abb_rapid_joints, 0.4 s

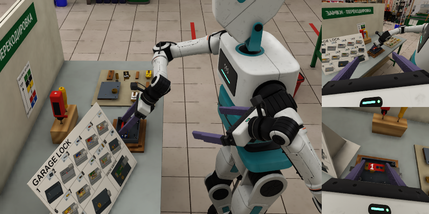R joints 70 27 -82 111 -145 96 89, 535 -98 65, 60 -11 -79, -18 -98 0, 77. L joints -28 51 80 143 -49 81 -10, 274 247 319, 53 -75 -41, -78 -62 13, 128. Torso joints 388. Base. Camera 573 1113 1043, -13 -80 -59, -99 16 0
T_ROB_R: MoveAbsJ [70.2,26.8,-82.0,110.8,-144.6,95.5,88.7], vmax, fine, tool0;
T_ROB_R: g_MoveTo 76.7;
T_ROB_L: MoveAbsJ [-28.4,50.9,79.6,143.0,-49.1,81.3,-10.3], vmax, fine, tool0;
T_ROB_L: g_MoveTo 128.0;
Set_torso [387.7];
Set_base [0.0,0.0,0.0];

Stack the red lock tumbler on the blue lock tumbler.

T_ROB_R: MoveAbsJ [69.2,26.7,-82.7,110.3,-145.8,94.7,89.1], vmax, fine, tool0;
T_ROB_R: g_MoveTo 66.7;
